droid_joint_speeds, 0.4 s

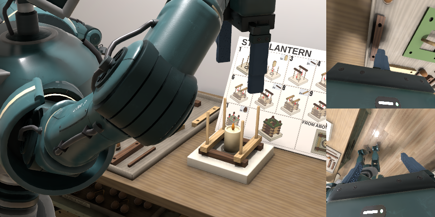R joints 158 55 -114 102 -45 115 -130, 312 -279 507, 0 0 -100, 0 -100 0, 110. L joints 75 106 -106 85 97 -61 16, 215 655 57, -1 0 -100, 64 -77 0, 0. Torso joints 443. Base. Camera 17 -953 799, 23 87 -44, 96 -26 -1

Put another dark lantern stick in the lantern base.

[0.00, 0.00, 0.00, 0.00, 0.00, 0.00, 0.00, 0.00, -0.01, 0.00, -0.04, -0.11, 0.07, 0.03, -0.14, 1.00, 0.000, 0.000, 0.000, 0.000]
